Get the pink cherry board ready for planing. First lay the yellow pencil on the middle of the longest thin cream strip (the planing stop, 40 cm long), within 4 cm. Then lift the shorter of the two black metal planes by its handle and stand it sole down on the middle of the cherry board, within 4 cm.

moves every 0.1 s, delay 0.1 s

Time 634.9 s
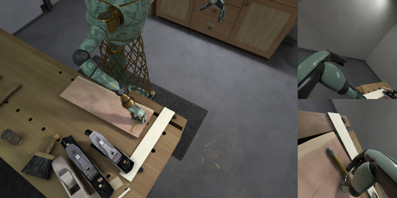C557 R489728359489597477590500456002t514528590i515549591m505536563e432653395 L576646460438527426422491562080t513510603i518411604m503411605e552630551

Ri500496501
Ri500496501
hold
Ri500497501
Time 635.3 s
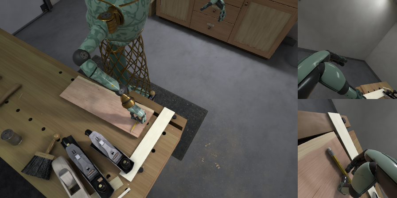C557 R489728359489597477590500456003t514525590i516544590m505536563e432653395 L576646460438527426422491562080t513510603i518411604m503411605e552630551

Rt501502500i500500501m500500499
Rt501504499i500499499m500500497
Ri500498499
Rt500503499m500500497
R498503500m500500497
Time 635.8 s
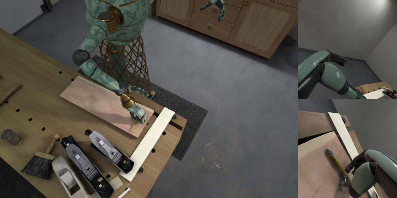C557 R488728359489597477590500456000t515527589i516544590m505536560e432653395 L576646460438527426422491562080t513510603i518411604m503411605e552630551

Rt500503500
Ri500497500m500500497
R498502500
R498499500
R498494500t501503499i501496499m500500498
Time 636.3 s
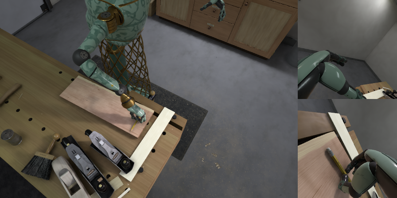C557 R488728359489597477590500456000t514527590i516544591m506537556e432652395 L576646460438527426422491562080t513510603i518411604m503411605e552630551

R499489500m500501498
R499486502i500497499m500501499
R499482502i500498499m500500501
R499480502
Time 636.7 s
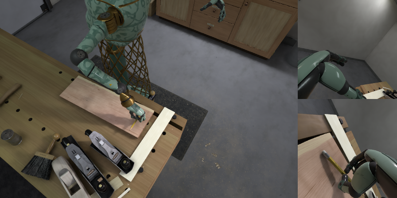C557 R488723359489597477590500455000t515528590i516543591m506537555e428652397 L576646459438527426422491562080t513510603i518411604m503411605e552630551

R500484502t500502500m500500502
R500490502
R500495501
hold
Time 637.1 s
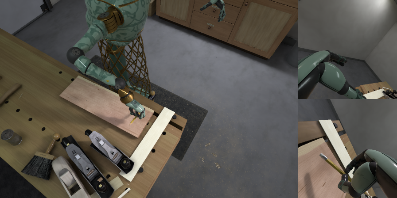C557 R488717359488597477590500456000t515528590i516543592m506537556e425652398 L576646459438527426422491562080t513510603i518411604m503411605e552630551

hold
hold
R503499493500502500500
R507498483500503500500
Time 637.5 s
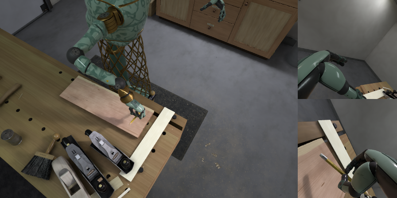C557 R489716357488597477589500454000t515528590i516543592m506537557e427652397 L576646459438527426422491562080t513510603i518411604m503411605e552630551

R511499472500504500500
R515501464501505499500
R518508463501505499500
R520514467500504500500t500503499i501496498
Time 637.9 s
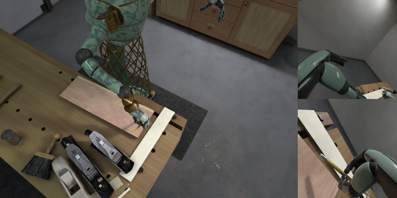C557 R495718343487597480586501449000t515528591i516543592m506537557e441649392 L576646459438527426422490562080t513510603i518411604m503411605e552630551

R519518477499503500500t500504499
R516520487498501499500i501495497m500500499
R509520495t500505498m500500498
R503518499
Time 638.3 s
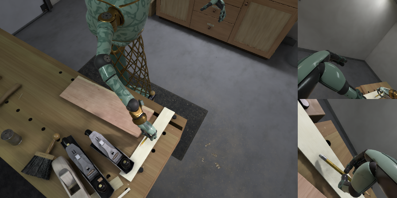C557 R502726335487597480585500447000t515528591i517543592m506537556e456656391 L576646459438527426422491562080t513510603i518411604m503411605e552630551

R501515501t500504498
R500511502t500503499i500497498
R499506502m500500501
Rm500500502
